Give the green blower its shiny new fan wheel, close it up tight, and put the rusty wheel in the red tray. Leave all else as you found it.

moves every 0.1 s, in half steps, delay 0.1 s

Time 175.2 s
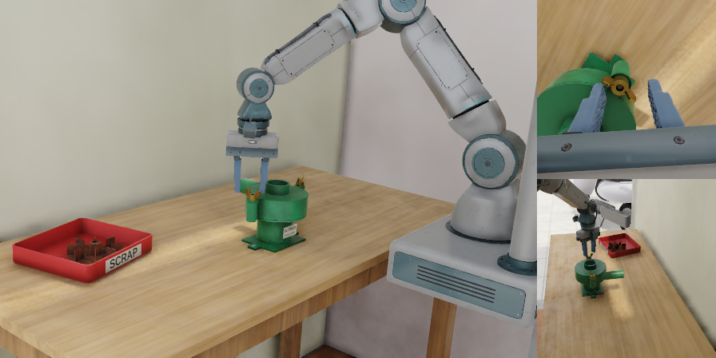C516 R499612624500600500400500498044e573507638

R500484500500484500500e508498510
R500470500500468500500
R506474501500458502500
R511492499500458500500
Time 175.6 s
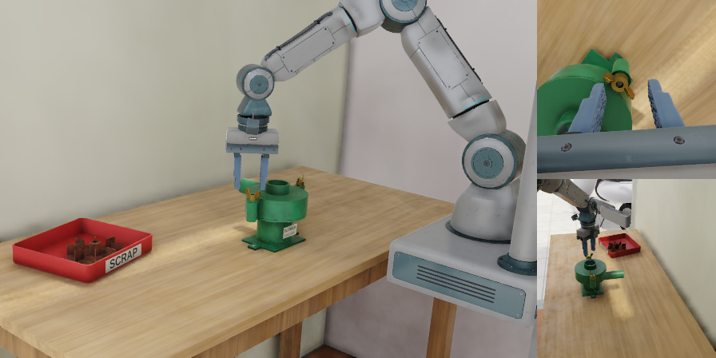C516 R499609624500600500401500488044e574507639

R511512499500458500500
R506524500500458500500
R504532501500460500500
R502532500500462500500
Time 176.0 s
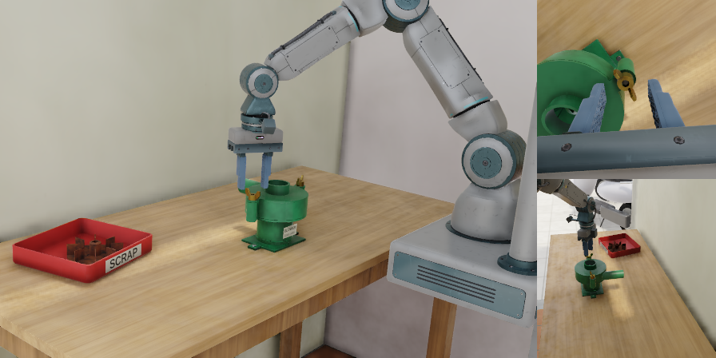C516 R501610624500600500409500459044e575507641

R500522500500476500500
R500510502500490500500
hold
R500500500500500500460
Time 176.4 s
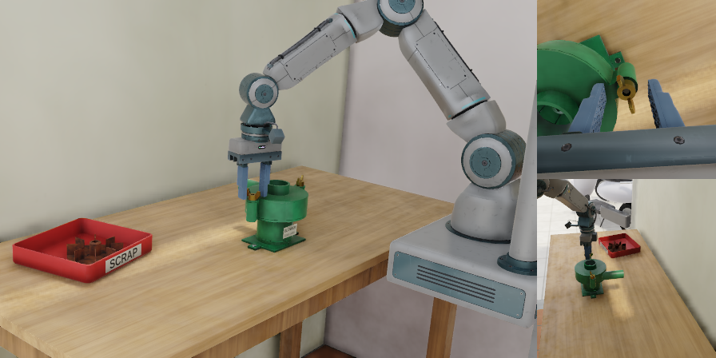C516 R501614624500600500418500443044e573509643

R500498500500500500460
R500498500500500500471
hold
R500498500500508500500
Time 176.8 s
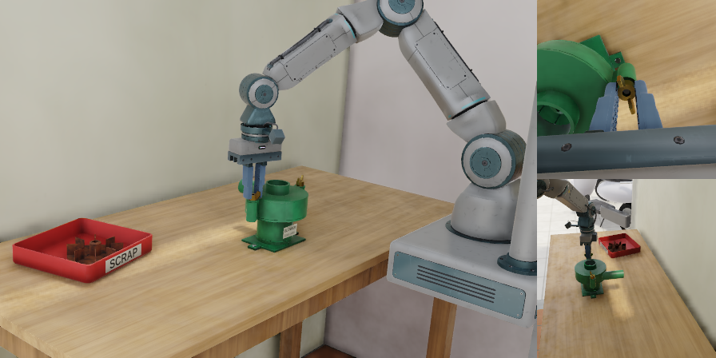C516 R501615624500600500418500443017e573509643

R500500500500546500500e501496490
R500500500500590500500
R500500500500614500500
R500500500500618500500e499486463
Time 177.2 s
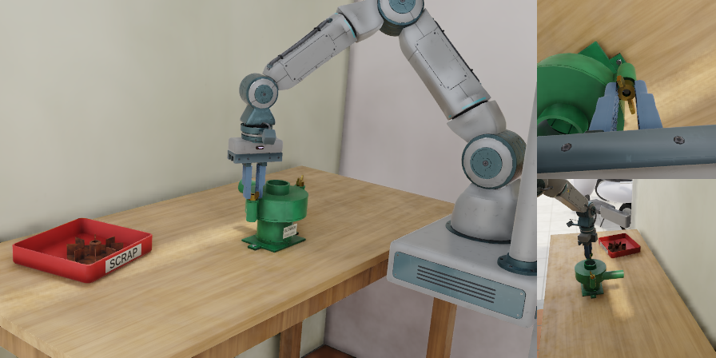C516 R501615624500600500404500470017e573509641

R500500498500618500500
R500498500500612500500
R500498500500574500500
R500498500500534500500
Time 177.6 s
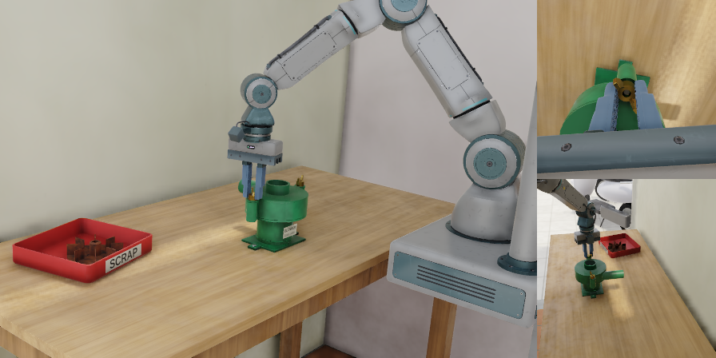C516 R501615624500600500412500548017e573506633

hold
hold
hold
hold
R500498500500504498526
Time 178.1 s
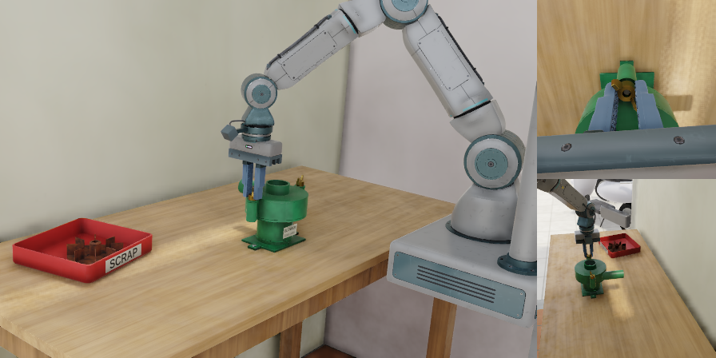C516 R501615624499600500419500559018e573506632

hold
hold
R502502500500502500500
R502486500
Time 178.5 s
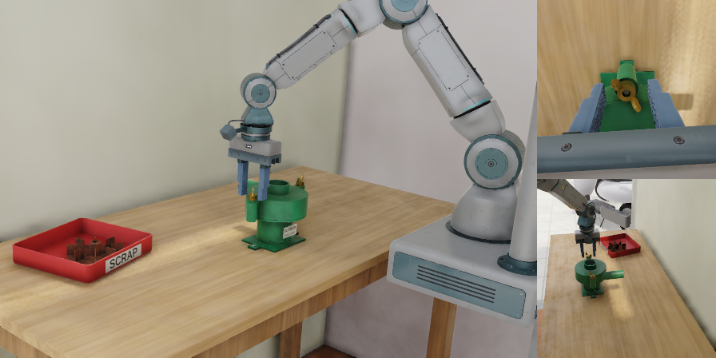C516 R501614624500600500420500560044e572506632

R502460500
R501436496495504505500
R504430493484508513500e553470511
R510430492475512518513
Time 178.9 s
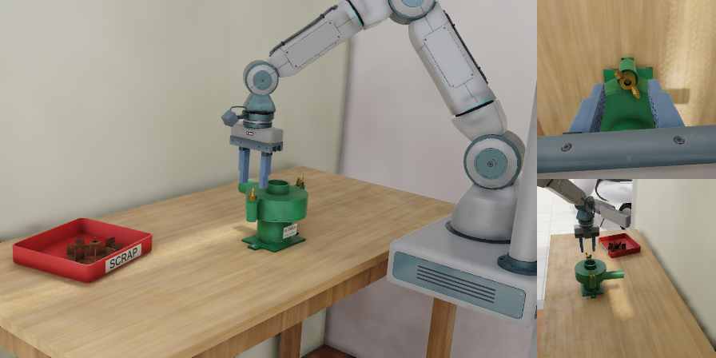C516 R501606624498600498421500561044e576503631

R517430490471514524500
R525430484471514526516
R534434482473514526500
R542446482473514526509
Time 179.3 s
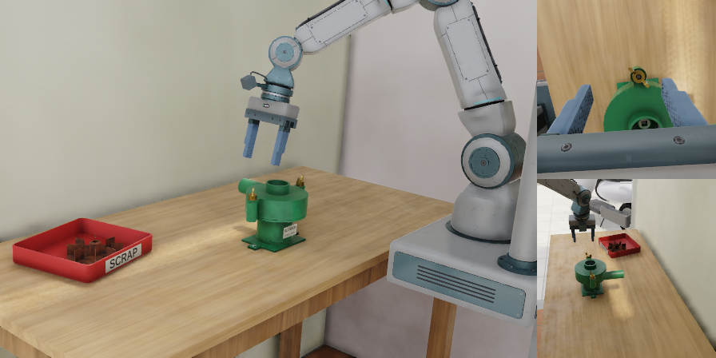C516 R505591621480596480427499569071e592495632

R551462478473514526500
R545490478475512525500
R526520486478510521500
R507530496484508515500
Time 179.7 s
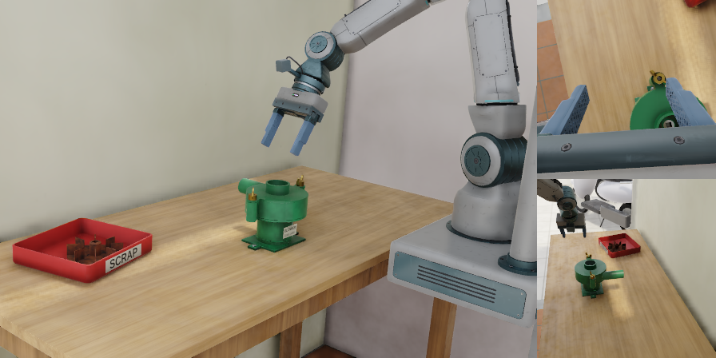C516 R514586617461586467434499575080e609489625

R500518500492504508500
hold
R500500498
hold
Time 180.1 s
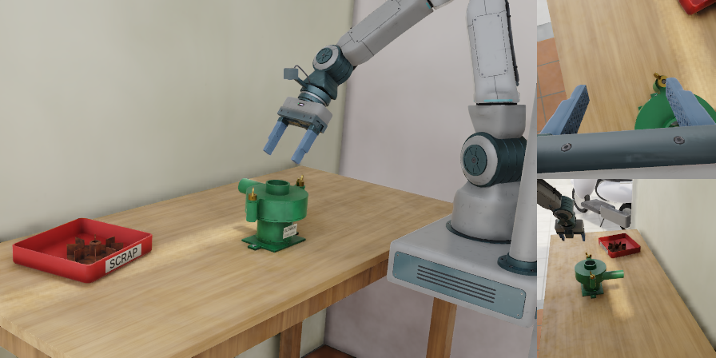C516 R514589617455582464436500577080e610489627

hold
hold
hold
hold
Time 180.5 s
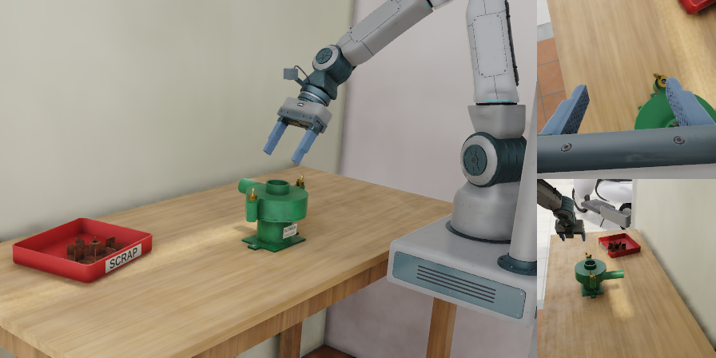C516 R514589617456582464436500577080e610489627

hold
hold
hold
hold
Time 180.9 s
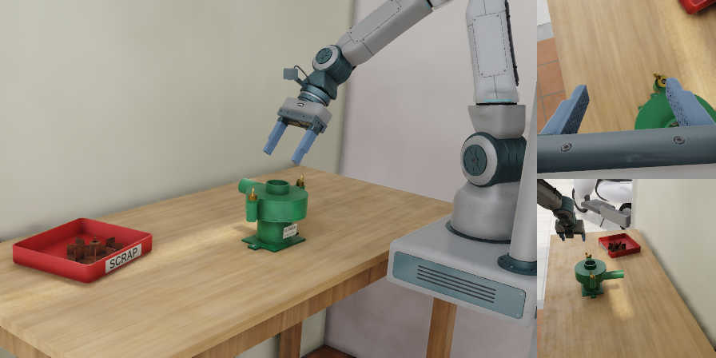C516 R514589617456582464436500577080e610489627

hold
hold
hold
hold
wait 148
done
